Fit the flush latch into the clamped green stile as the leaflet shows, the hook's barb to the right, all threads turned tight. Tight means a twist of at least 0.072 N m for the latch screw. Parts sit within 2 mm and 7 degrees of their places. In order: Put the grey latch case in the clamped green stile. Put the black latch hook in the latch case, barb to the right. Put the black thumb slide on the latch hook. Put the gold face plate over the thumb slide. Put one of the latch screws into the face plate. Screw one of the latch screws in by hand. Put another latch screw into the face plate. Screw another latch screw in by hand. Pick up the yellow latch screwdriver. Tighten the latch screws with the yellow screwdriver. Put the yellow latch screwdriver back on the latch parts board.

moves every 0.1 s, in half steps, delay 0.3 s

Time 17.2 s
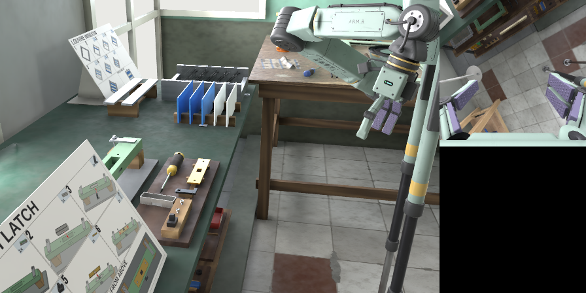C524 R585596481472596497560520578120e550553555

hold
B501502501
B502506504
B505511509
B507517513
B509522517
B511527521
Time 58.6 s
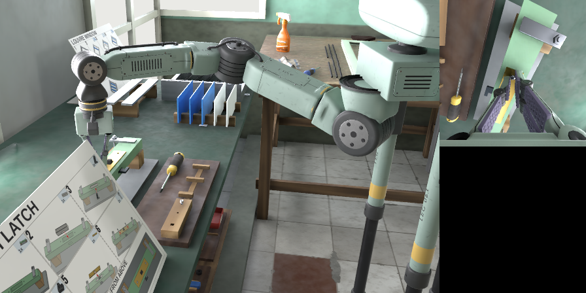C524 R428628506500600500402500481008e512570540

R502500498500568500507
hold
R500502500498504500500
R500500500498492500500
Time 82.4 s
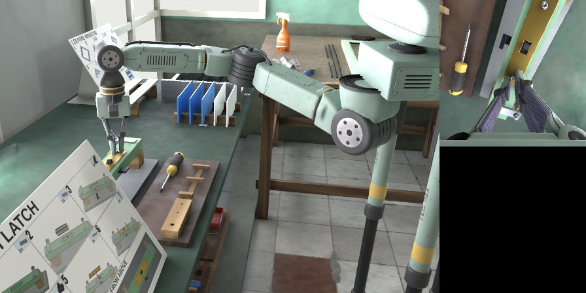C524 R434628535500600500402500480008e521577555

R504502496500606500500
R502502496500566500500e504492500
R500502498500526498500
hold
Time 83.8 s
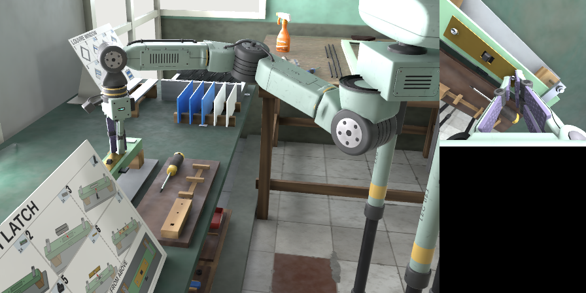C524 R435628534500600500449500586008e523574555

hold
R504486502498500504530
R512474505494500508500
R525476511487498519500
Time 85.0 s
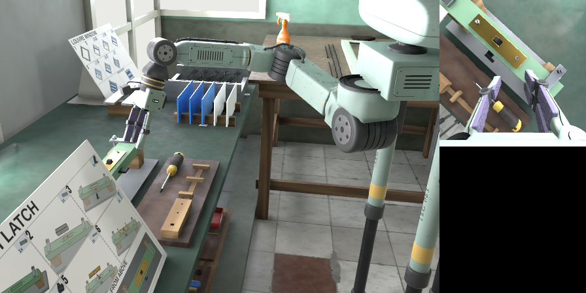C524 R446624539470593480446501584046e554582577

R537512520471478527500e560602499
R533516520471474525500e543598490
R531518517471470523500
R527518515471468521500
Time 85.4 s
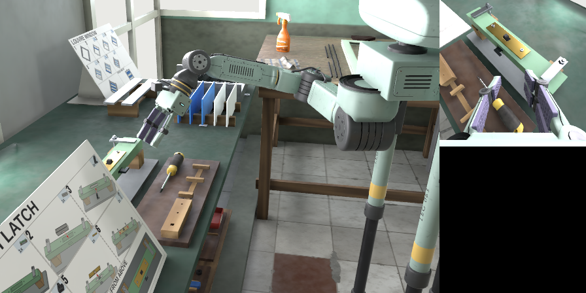C524 R457625543449574456438504578046e575603582

R525522515471466519500
R521522513473464517500
R520522511473464517500
R520520511473464517500
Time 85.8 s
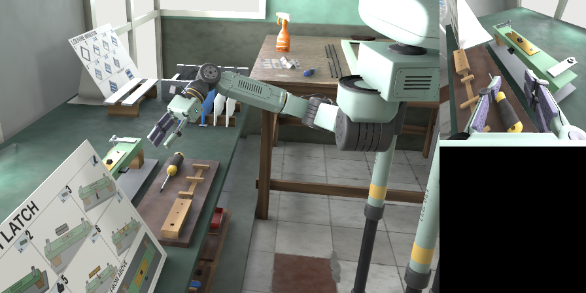C524 R464629547449553432422507563046e581623579

R520522511473466517500
R518522509473466517500
R518520509473468517500
R510512504483480511500
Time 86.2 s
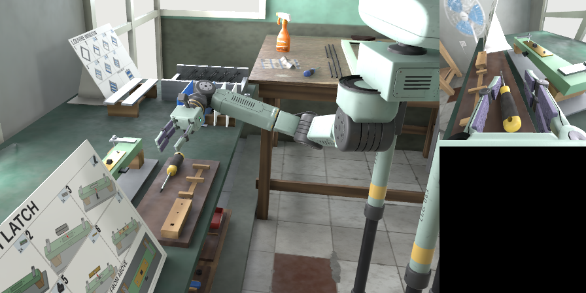C524 R468633550464530412408506539046e573634575

hold
R500500498
hold
hold
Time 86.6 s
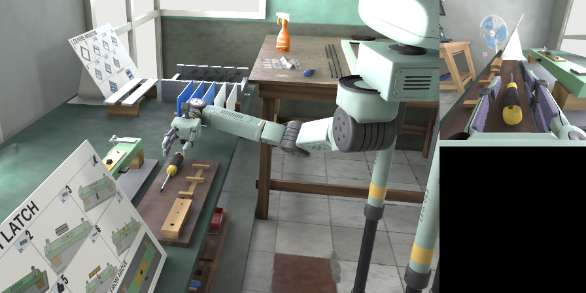C524 R472637553481510402402500519046e563638571

hold
R502516502e500500500
R502534502e500504498
R500542502
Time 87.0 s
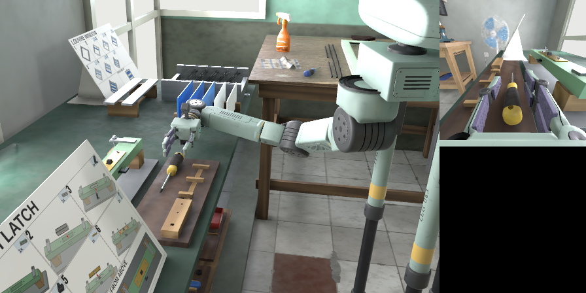C524 R472637552481510402402499519046e563638571

R500538500
R500522500
hold
hold
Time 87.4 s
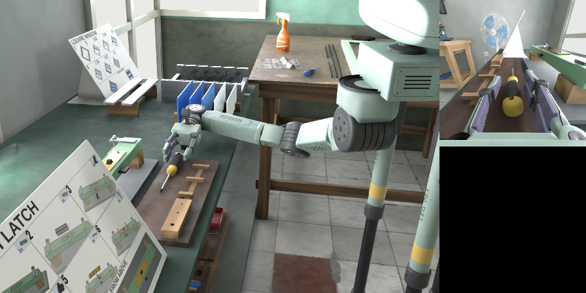C524 R472643553481510402402500519046e563639570

R500500500500500500476
hold
hold
hold
hold
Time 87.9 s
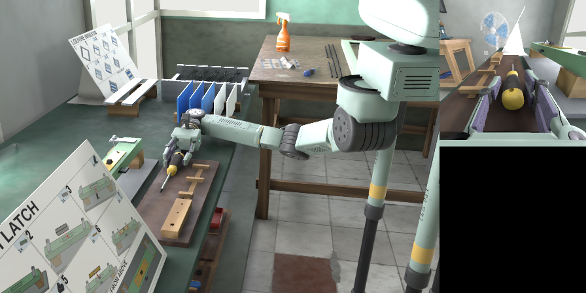C524 R472646553481511402402500519046e563640569

hold
hold
hold
hold
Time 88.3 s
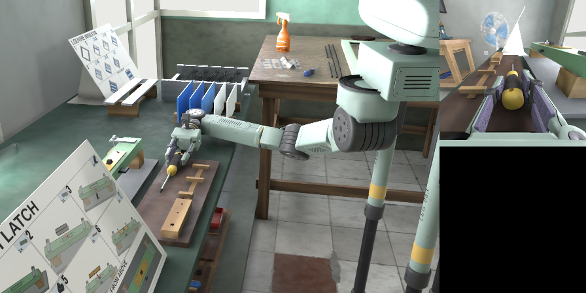C524 R472646553481510402402500519033e563640569

hold
R500468500508502496500
R498434498518504493500
R496414496533508490500e526436537
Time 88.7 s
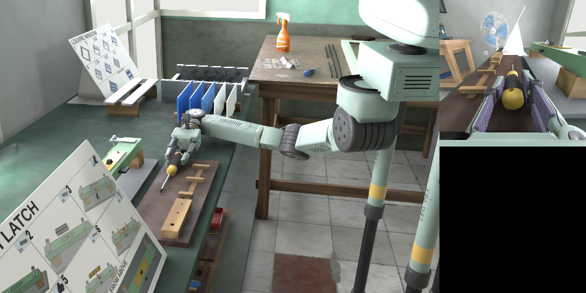C524 R472646553481510402402500519032e563640569

R494414492541512488500
R493414488547512490500
R489412481548510494500
R485416475554498511500e493400522
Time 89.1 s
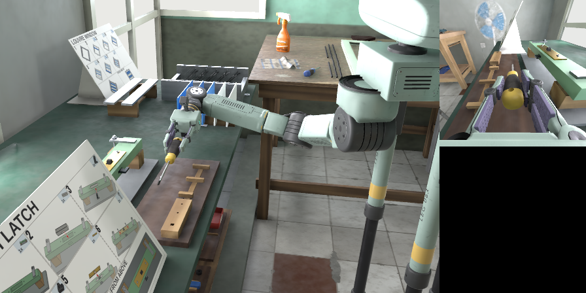C524 R471633552479529407403502523032e566632574

R479418473559482527500e479398513
R475426473560458543500e460414500
R473436475557438555500e448432492
R473448479553422559500e443450487
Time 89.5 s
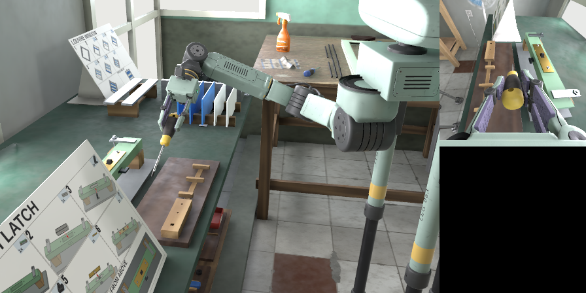C524 R469614548475561425403490524032e568613580

R477458485549416556500e445464483
R477464489545410554500e449466482
R476468493542408552500e449470480
R474472493538404548500e463454480
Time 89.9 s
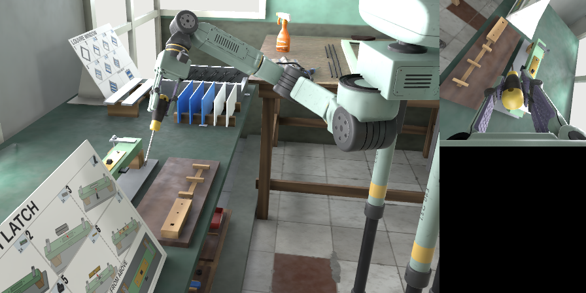C524 R463602543478579444418453467032e558597579

R474476491538402546500e469444481
R474478491536402542500e473440479
R474482493534402538500e473438475
R472482495534398536500e471448473
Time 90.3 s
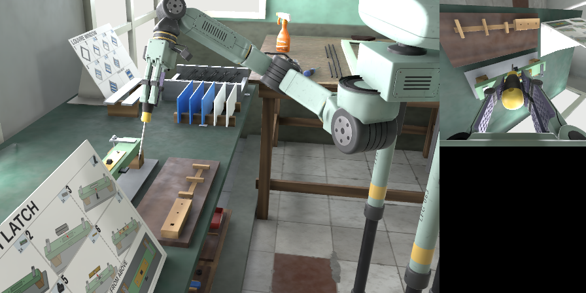C524 R458596541481586453471450418032e548589575

R472484493532394534500e469450469
R472486491531396529500e462460466
R470488493529394527500e456476464
R468492492529394523500e456486464
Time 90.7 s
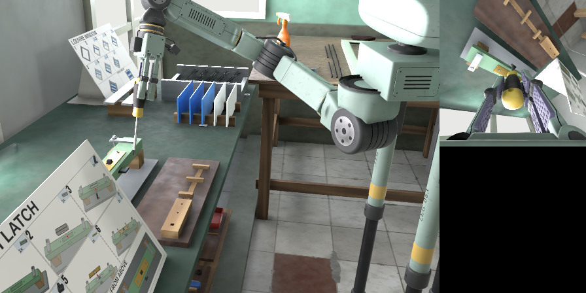C524 R452591539487593466558479421032e541576569

R468494492527392519500e454486460
R468494490525388517500e456486458
R468496490523390513500e458486456
R468498490524390509500e458486452
